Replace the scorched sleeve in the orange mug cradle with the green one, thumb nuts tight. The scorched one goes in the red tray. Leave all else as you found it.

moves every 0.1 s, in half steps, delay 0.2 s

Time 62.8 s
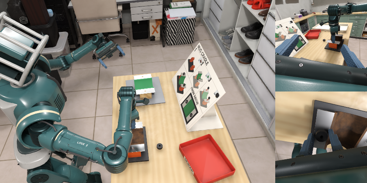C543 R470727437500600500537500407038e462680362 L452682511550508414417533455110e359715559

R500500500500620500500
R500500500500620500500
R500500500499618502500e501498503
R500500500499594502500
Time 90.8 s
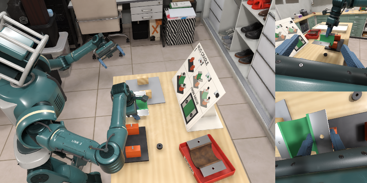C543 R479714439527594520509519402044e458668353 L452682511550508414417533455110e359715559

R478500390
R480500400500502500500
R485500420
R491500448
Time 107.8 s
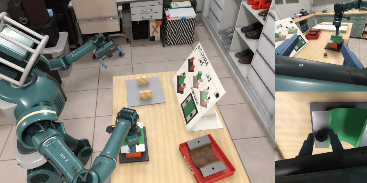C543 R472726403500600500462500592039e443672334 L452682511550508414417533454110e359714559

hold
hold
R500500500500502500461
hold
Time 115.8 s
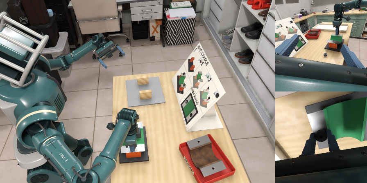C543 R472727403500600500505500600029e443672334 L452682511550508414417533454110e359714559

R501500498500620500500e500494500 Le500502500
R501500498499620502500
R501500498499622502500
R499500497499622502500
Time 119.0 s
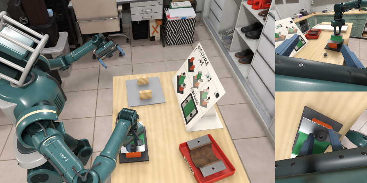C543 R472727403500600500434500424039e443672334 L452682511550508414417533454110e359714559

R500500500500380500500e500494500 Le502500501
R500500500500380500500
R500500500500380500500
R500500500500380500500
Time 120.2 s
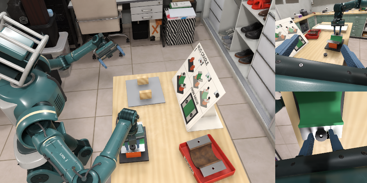C543 R472727403500600500594500533039e443672334 L452682511550508414417533455110e359714559

R500500500500380500500
R500500500500380500500e500494500 Le500500500
R500500500500380500500
R500498500500380500500
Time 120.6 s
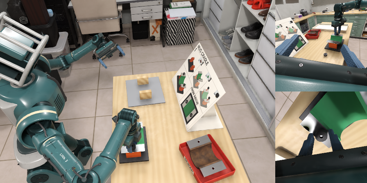C543 R472727403500600500535500594039e443672334 L452682511550508414417533454110e359714559

R500500500500378500500
R500500500501406498500
R500500500501452498500
hold
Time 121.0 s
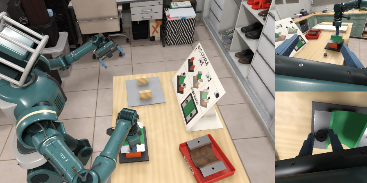C543 R472727403500600500451500587039e443672334 L452682511550508414417533455110e359714559

hold
hold
R500500500498502499462
hold
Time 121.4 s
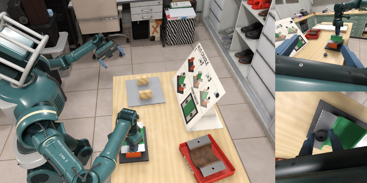C543 R472727403500600500434500575039e443672333 L452682511550508414417533454110e359714559

R500500500500500500500
hold
hold
hold
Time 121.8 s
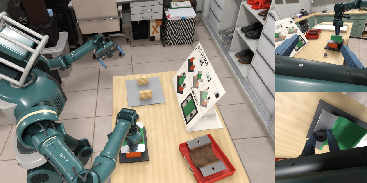C543 R472727403501600500434501575029e443672334 L452682511550508414417533454110e359714559

R500500500500526500500
R500500500501572503500
R500500500502606501500
R501500498500620500500e500494500 Le500500500
R501500498500620500500
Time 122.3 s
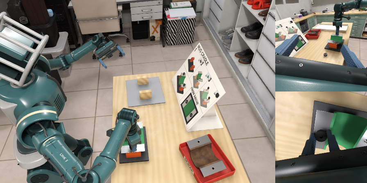C543 R472727403500600500463500593029e444672334 L452682511550508414417533454110e359714559

R501500498500620500500
R501500498502620501500
R501500498502620501500
R501500498500622500500
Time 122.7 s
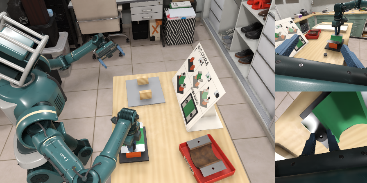C543 R472727404500600500547500589029e444672334 L452682511550508414417533454110e359714559

R501500498500620500500e498494499 Le500500500
R501500498500620500500
R499500497500622500500
R499500497500620500500
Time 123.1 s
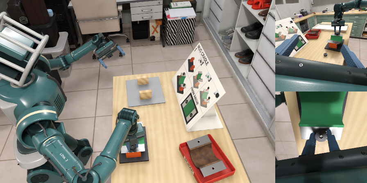C543 R472727404500600500598500521029e444672334 L452682511550508414417533454110e359714559

R499500497500620500500
R499500497499620502500
R499500497499622502500e500496500
R499500497499622502500 Le502504496
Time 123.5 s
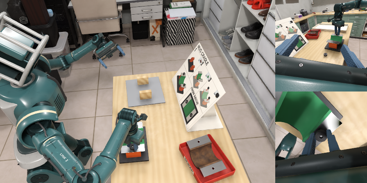C543 R473727404500600500579500439029e444672334 L452682511550508414417533454110e359714559

R499500497499620502500
R498500499500620500500e498498499
R498500499502620501500
R498500499502620501500
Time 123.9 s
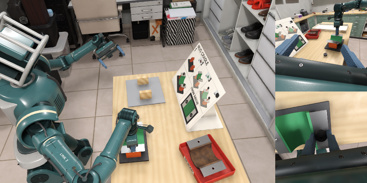C543 R473727403500600500503500400029e444672334 L452682511550508414417533454110e359715559

R498500499502620501500
R498500499502618501500
R498502499502620501500e498496499 Le502500501
R498500499502594501500
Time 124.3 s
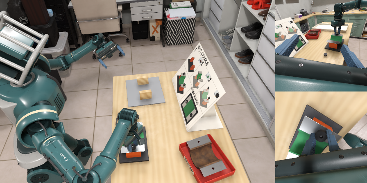C543 R473727403500600500426500433029e444672334 L452682511550508414417533454110e359714559

R500500500500548500500
hold
hold
R500500500500500500500
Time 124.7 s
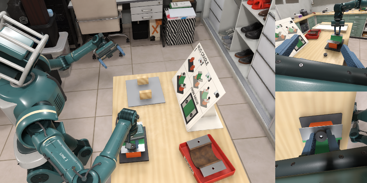C543 R473727403500600500402500481029e443672334 L452682511550508414417533454110e359714559

R500500500500500500510
hold
hold
hold
R500500500500474500500
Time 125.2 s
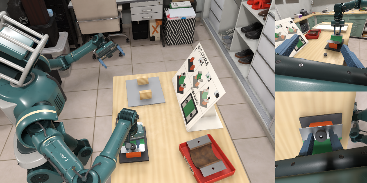C543 R473727403500600500402500481039e443672334 L452682511550508414417533454110e359714559

R500500500500428500500
R500500500500394500500
R500500500500382500500
R500502500500380500500
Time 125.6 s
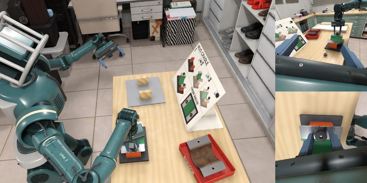C543 R473727403500600500409500458039e443672334 L452682511550508414417533454110e359714559

R500500500500380500500e500494500 Le502500501
R500500500500380500500
R500498500501380498500
R500500500500380500500
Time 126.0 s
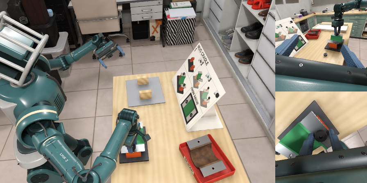C543 R473727403500600500472500404039e444672334 L452682511550508414417533455110e359714559

R500500500500380500500
R500500500500382500500
R500500500500380500500
R500500500500378500500e498494499 Le502500501
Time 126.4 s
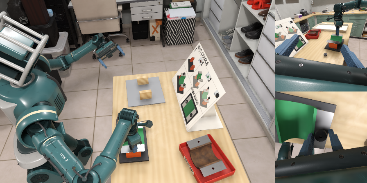C543 R473727403500600500556500417039e444672334 L452682511550508414417533454110e359714559

R500500500501378498500
R500500500501382498500
R500500500500380500500
R500500500499380502500
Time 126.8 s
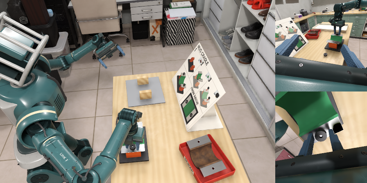C543 R473727403500600500599500489039e443672334 L452682511550508414417533455110e359715559

R500500500500380500500
R500500500500380500500e498496499
R500500500500380500500
R500502500500380500500
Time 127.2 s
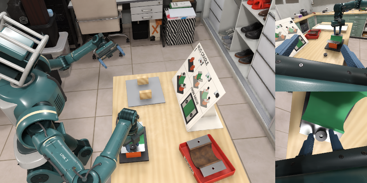C543 R473727403500600500572500570039e443672334 L452682511550508414417533454110e359715559

R500502500500382500500
R500500500500382500500
R500498500500380500500
R500500500500406500500e500494500 Le502500501
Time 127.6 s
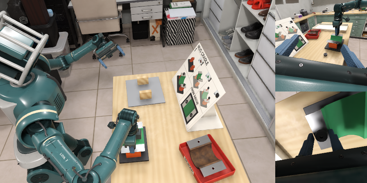C543 R473727403500600500493500600039e443672334 L452682511550508414417533454110e359714559

R500500500500452500500
R500500500500486500500
hold
hold
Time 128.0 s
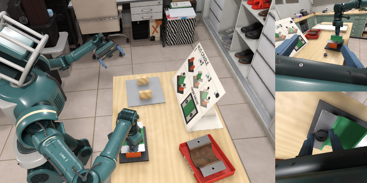C543 R473727403500600500435500576039e444672334 L452682511550508414417533455110e359714559

R500500500500502500461
hold
hold
hold
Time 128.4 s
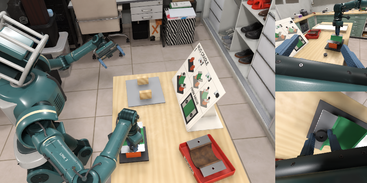C543 R472727403500600500435500576029e444672334 L452682511550508414417533455110e359714559

R500500500500522500500
R500500500500564500500
R501500498500594500500
R501500498500604500500
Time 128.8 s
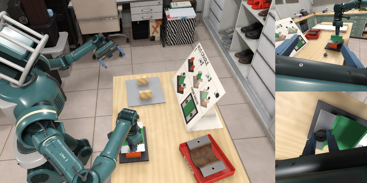C543 R472727403500600500444500583027e444672334 L452682511550508414417533454110e359714559

R501500498500606500500
R501500498500606500500
R501500498500606500500e500494500 Le502500501
R501500498500606500500
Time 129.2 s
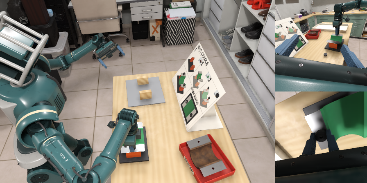C543 R472727403500600500516500599027e443672334 L452682511550508414417533454110e359714559

R501500498499608502500
R501500498499608502500
R501500498499606502500
R499500497499608502500
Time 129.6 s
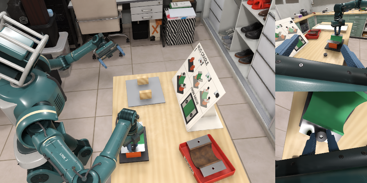C543 R472727404500600500580500560027e443672334 L452682511550508414417533454110e359714559

R499500497499608502500
R499500497499608502500e498494499 Le502500501
R499500497501606503500
R499500497501606503500
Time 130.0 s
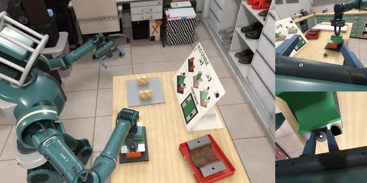C543 R473727404501600500599499486027e444672334 L452682511550508414417533454110e359714559

R499500497501606503500
R499500497502606501500
R499500497502608501500
R499500497502606501500
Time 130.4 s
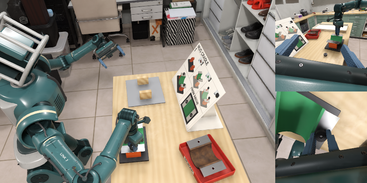C543 R473727404501600500562499421027e444672334 L452682511550508414417533454110e359714559

R498500499502606501500e498494499 Le500500500
R498500499502608501500
R498500499502608501500
R498500499502606501500
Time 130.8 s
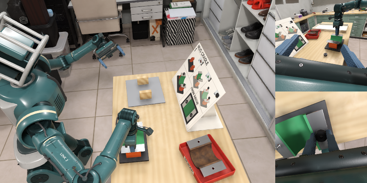C543 R473727403501600499489499401027e444672334 L452682511550508414417533454110e359714559

R498500499502608501500
R498500499502608501500
R498500499502586501500
R498500499500546500500
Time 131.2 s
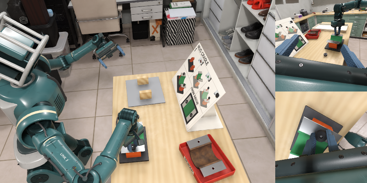C543 R473727403500600499423500436027e444672334 L452682511550508414417533454110e359714559

hold
hold
R501500498500506500519
hold
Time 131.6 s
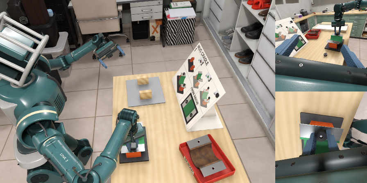C543 R473727403500600500409500458027e444672334 L452682511550508414417533454110e359714559

hold
hold
R499496502500498500500
R499476502500476500500
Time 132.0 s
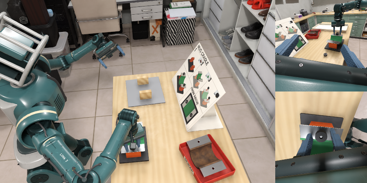C543 R473727403500600500408500461046e443672334 L452682511550508414417533455110e359714559

R500456504500450500500e501482503
R502452522500424500500
R503462542500406500500
R506480566500398500500
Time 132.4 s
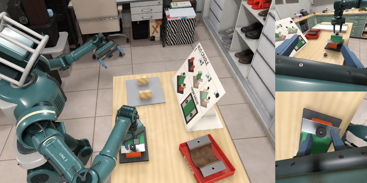C543 R473722404500600500420500440046e444671334 L452682511550508414417533455110e359714559

R508498581500398500500
R509510592500398500500
R509514595503396499500e551498580
R509514595503396499500e545498579
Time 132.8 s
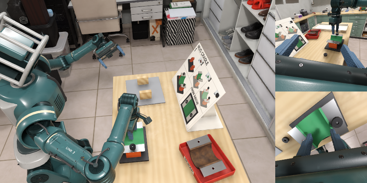C543 R474718418500600499481499402046e452669344 L452682511550508414417533454110e359714559

R509512592501398498500e540498584 Le501504498
R508514594501398498500
R508514594500398500500
R509512592502398501500
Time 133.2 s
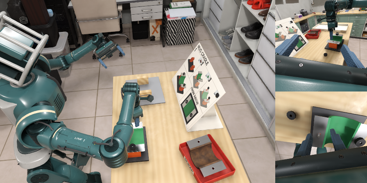C543 R475721438500600500553500415046e462669361 L452682511550508414417533454110e359714559

R509512592503400499500
R508510576503416499500
R505508556501436498500
R502506530501464498500
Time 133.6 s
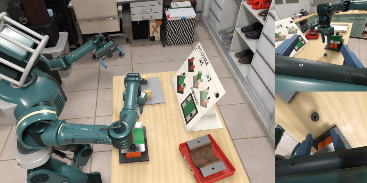C543 R477724457500600500596500471046e467670380 L452682511550508414417533454110e359715559

R501502512
R502500501
hold
R500504500
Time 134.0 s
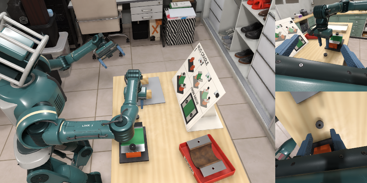C543 R477725463500600500600500494046e468671388 L452682511550508414417533454110e359715559

R498524499500498500500
R496548500
R494566499500498500500
R494572499500498500500
R496562500500498500500
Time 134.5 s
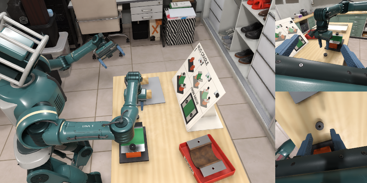C543 R477730463500600500600500494046e468674388 L452682511550508414417533454110e359715559

R497544501
R500530500
R501522498e499504497
R500512500e500498500
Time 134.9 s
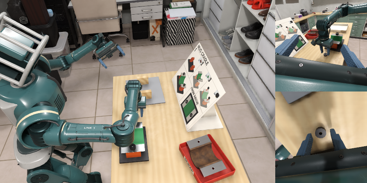C543 R476742463500600500600500496046e468680389 L452682511550508414417533454110e359715559

hold
hold
R500500500
R500500500500500500460
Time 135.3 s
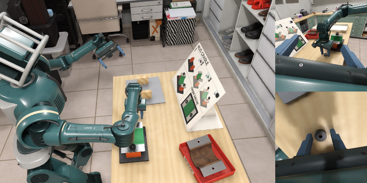C543 R476745463500600500600500496046e468680389 L452682511550508414417533454110e359715559

R500500500500500500460
R500500500500500500460
R500500500500500500464
hold
hold
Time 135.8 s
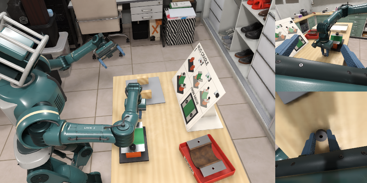C543 R476745463500600500600500496029e468680389 L452682511550508414417533454110e359715559

R500498500500496500500
R500482500500476500500
R500464500500450500500
R500446500501426498500
R500436500500410500500
